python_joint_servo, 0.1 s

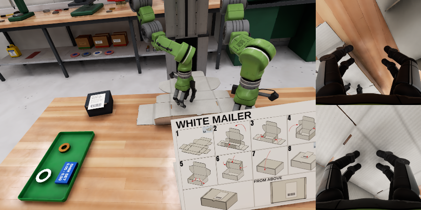R joints -28 -36 61 69 142 115 33, 354 -50 28, 0 0 -100, -73 68 0, 38, tips 18 -27 146, 18 27 146, -18 27 146, -18 -27 146. L joints -7 10 36 57 133 130 -70, 558 141 96, 0 0 -100, 87 -50 0, 72, tips 18 44 147, 18 -44 146, -18 -44 146, -18 44 146. Torso joints 784. Base. Camera 1064 -114 601, -77 -8 -63, -2 99 -10
right.servo_j([-0.495, -0.632, 1.065, 1.199, 2.476, 2.004, 0.583])
right.gripper.move(0.038)
right.move_thumb(0.018, -0.027, 0.146)
right.move_index(0.018, 0.027, 0.146)
right.move_middle(-0.018, 0.027, 0.146)
right.move_ring(-0.018, -0.027, 0.146)
left.servo_j([-0.118, 0.173, 0.629, 1.000, 2.327, 2.263, -1.217])
left.gripper.move(0.072)
left.move_thumb(0.018, 0.044, 0.147)
left.move_index(0.018, -0.044, 0.146)
left.move_middle(-0.018, -0.044, 0.146)
left.move_ring(-0.018, 0.044, 0.146)
torso.move(0.784)
base.move(0.000, 0.000, 0.000)

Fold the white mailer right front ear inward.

right.servo_j([-0.482, -0.640, 1.081, 1.186, 2.480, 1.996, 0.418])
right.move_middle(-0.018, 0.028, 0.146)
right.move_ring(-0.018, -0.028, 0.147)
left.servo_j([-0.091, 0.215, 0.577, 0.996, 2.347, 2.226, -1.065])
left.move_middle(-0.018, -0.045, 0.146)
